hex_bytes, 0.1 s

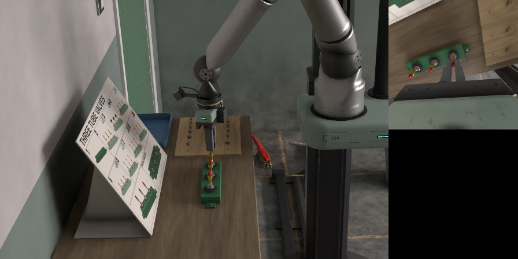R 0 803 1614, 0 100 0, 29 0 96, 8. Base. Camera 893, -2 42 91, 100 6 0

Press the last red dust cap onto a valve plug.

800800800800800800FFF800800800
